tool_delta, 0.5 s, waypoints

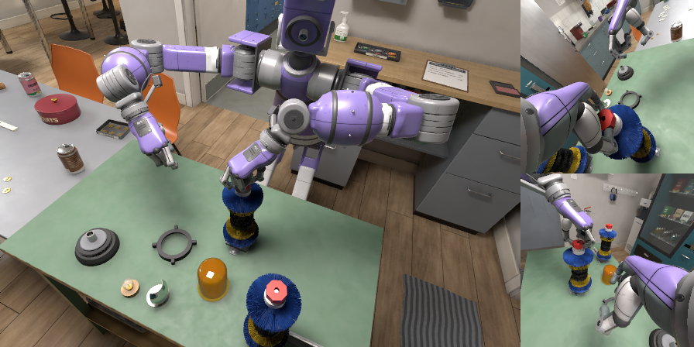R -188 518 564, 36 92 15, 38 0 -93, 30, tips 16 16 107, 16 78 108, 6 44 75, -10 40 66. L -3 527 487, 0 100 0, 90 -1 43, 19, tips 16 -23 107, 17 -69 108, 6 -45 64, -10 -43 56. Base. Camera 776, 5 70 71, 100 -8 0

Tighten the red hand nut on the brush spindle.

R500500499500500500501t500501499i500500500m500500500r500500500 L503499499500499608485t501488496i502513495m500500500r500500500 B500500500
